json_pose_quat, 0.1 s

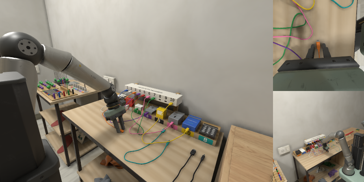R 41 -413 15, -37 -3 -93, -7 100 0, 26. Base. Camera -393 -30 423, 62 -72 -31, -76 -65 2
{"arm": {"position": [0.041, -0.413, 0.015], "rotation": [0.190, 0.037, -0.981, 0.007], "gripper": 0.026}, "base": [0.000, 0.000, 0.000]}

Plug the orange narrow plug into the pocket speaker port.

{"arm": {"position": [0.041, -0.413, 0.013], "gripper": 0.000}}
